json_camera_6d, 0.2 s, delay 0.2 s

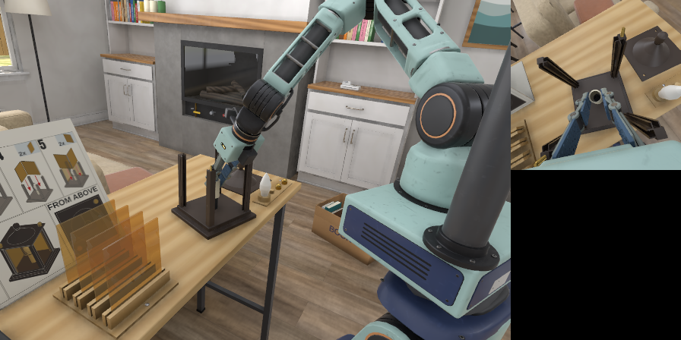R -103 28 844, -43 61 67, 71 -23 67, 26. Base. Camera 1277, 8 -92 -39
{"arm": {"position": [-0.103, 0.028, 0.844], "rotation": [-0.560, -0.759, 0.333, 0.708, -0.230, 0.667], "gripper": 0.026}, "base": [0.000, 0.000, 0.000]}

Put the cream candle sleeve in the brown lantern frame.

{"arm": {"position": [-0.104, 0.038, 0.848], "rotation": [-0.560, -0.759, 0.332, 0.708, -0.231, 0.667], "gripper": 0.020}, "base": [0.000, 0.000, 0.000]}
